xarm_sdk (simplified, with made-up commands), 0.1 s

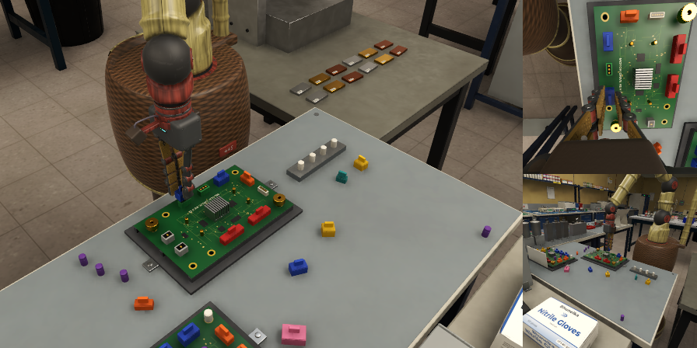R 371 -272 953, 0 0 -100, 100 0 0, 17. Base. Camera 994 -690 1610, -53 55 -65, 71 70 1
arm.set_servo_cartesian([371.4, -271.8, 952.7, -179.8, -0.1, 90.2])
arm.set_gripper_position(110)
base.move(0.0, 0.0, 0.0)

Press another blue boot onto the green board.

arm.set_servo_cartesian([371.6, -271.9, 951.1, -179.9, -0.1, 90.2])
arm.set_gripper_position(1)
base.move(0.1, 0.0, 0.0)
